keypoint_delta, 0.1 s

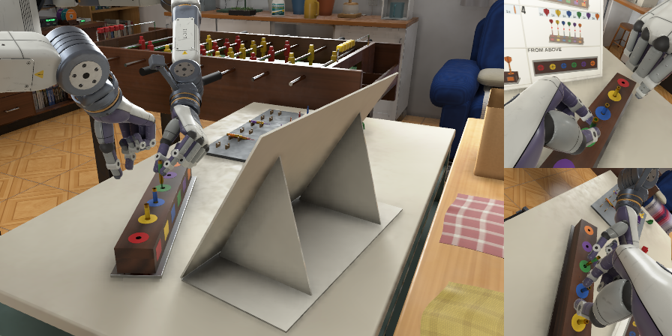R -217 314 739, 0 100 0, 30 0 95, 10, tips 15 29 124, 15 64 125, 6 43 74, -10 40 66, -22 39 60. L -168 355 828, -50 67 -54, -74 -1 67, 0, tips 15 -36 124, 16 -54 126, 7 -44 66, -10 -42 59, -22 -41 54. Base. Camera 448, 0 40 92, 100 0 0

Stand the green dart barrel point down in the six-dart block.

R500500500502500504499500496t500500500i500500500m500500499r500500500l500500500 L500502500t501494498i501508498m500500500r500501501l500500500 B500500500
